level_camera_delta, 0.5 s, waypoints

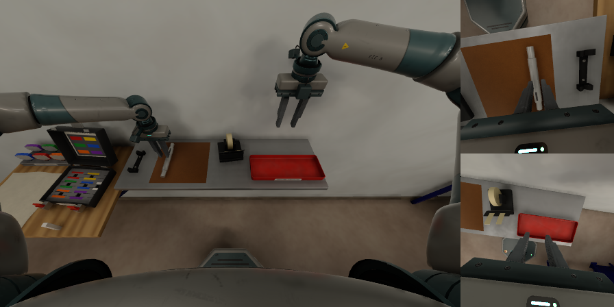R 201 368 429, 0 100 0, 100 0 0, 42. L -315 577 448, 0 100 0, -100 0 -1, 21. Base. Head 0 52. Camera 1510, 0 79 62, 100 0 0

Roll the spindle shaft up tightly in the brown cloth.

R499500500500500500500 L460536499500500500501 B500500500
